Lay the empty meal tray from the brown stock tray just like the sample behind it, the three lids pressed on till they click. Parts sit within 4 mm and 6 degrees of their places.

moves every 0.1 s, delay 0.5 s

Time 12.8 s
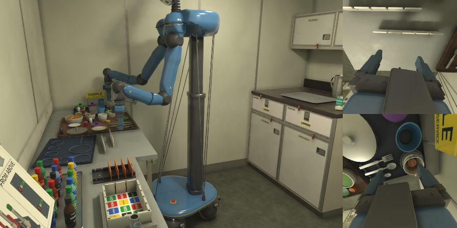C516 R364620813500600500484500599094e439575791 L425620616500600500484500599094e487587659

hold
R503499495500500501500 L505502499500499501500
R508497487500499502500 L513505497500497502500
R516494474499499504500 L527509495499494503500
R523490462499499506500 L542512492499492504500
R529488453499498506500 L550512490499490504500
R532488449498498507500 L551509490499490503500
R532488447498498507500 L547506491499490501500
R530488447498498507500 L542503492500491499500
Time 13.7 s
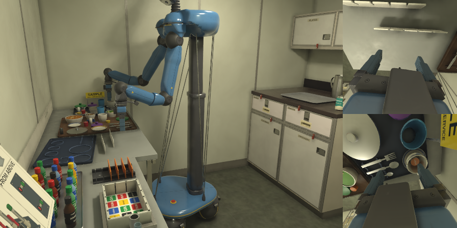C516 R366620809498600500483500599094e442576790 L428622615498600500481500598094e489587660

R530487447498498507500 L536501494501493497500
R531487446497498507500 L531499495501494497500
R531487446497498508500 L526498495501495497500
R531486447497498508500 L522498496501496497500
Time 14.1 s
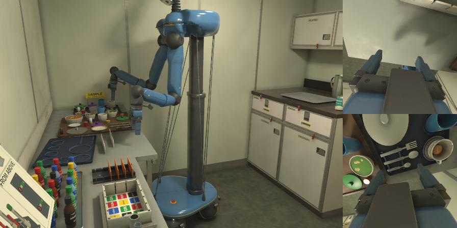C516 R376615791489599498481499598094e457584782 L447626611493600498468500595094e503589669

R531485447497498507500 L518498497501496498500
R531485447497497507500 L514498498501497498500
R529486449498497507500 L509498498500498498500
R526487452498498506500 L506498498
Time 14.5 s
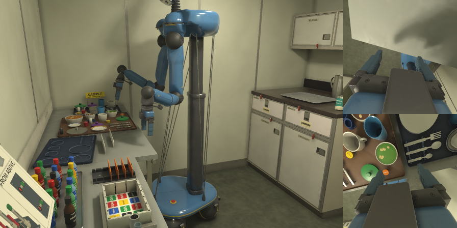C516 R391609765476597495478500597094e474588776 L465627608496600498456500590094e507589674

R524488457497498505500 L504499500500499499500
R522489462497498505500 L502500500
R519491467498499504500 L501500500
R515492472499499504500
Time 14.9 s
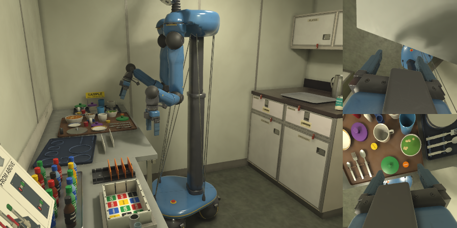C516 R403603744466594492475500597094e486589777 L471626606498600500452499588094e507589675

R513493477499499503500
R511494481499499502500
R508495485499499502500
R507497488
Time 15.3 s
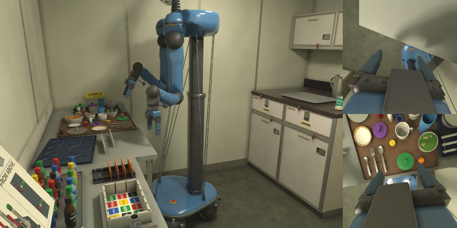C516 R415597724458590488472500596094e487589778 L473626606500600500451500587094e507589675

R505498492499500501500
R503498494
R502498496
hold
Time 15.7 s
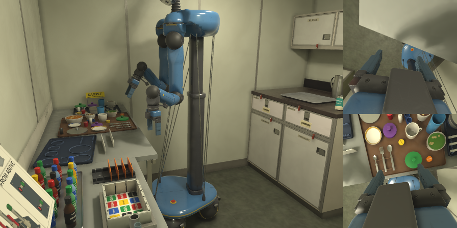C516 R420594714454588486471499596094e486589775 L473626606500600500451500587094e507589675

hold
R500500500
B501502502
B502508506
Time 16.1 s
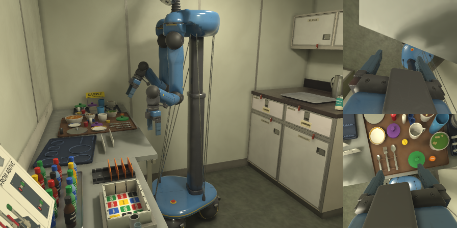C516 R422593711452587486471500596094e485589774 L473626606500600500451500587094e507589675

B504516511
L500501498501500500500 B506525517
L500502496 B508533522
B509540527
B510545532
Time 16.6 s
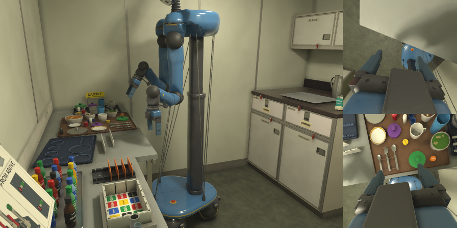C516 R422593710453587485471500596094e485589773 L474626606500600499451500587094e507589675

B511550536
B513555539
B513559541
B513562544
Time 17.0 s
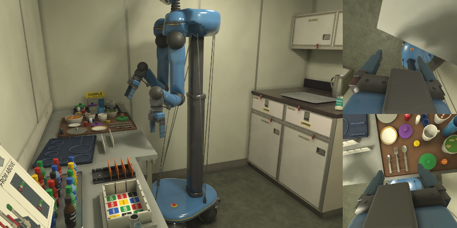C516 R423593693454587482465500594094e482589762 L480625591500600500446500584094e509589664

B514564545
B515565546
B514565546
B513564545
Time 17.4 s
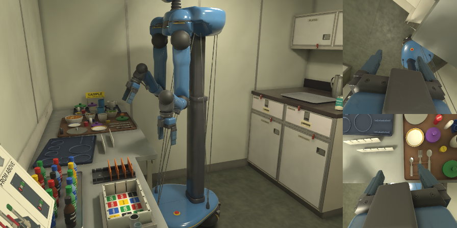C516 R426593659456587477455500589094e477589735 L495625565500600500437500577094e514589641

B513562543
B513558541
B512554539
B511549535
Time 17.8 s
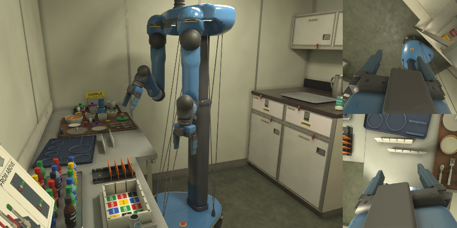C516 R436593617459587472443500582094e476589701 L517626533500600500426500568094e525589613

B510544531
B509537526
B507530521
B506522515
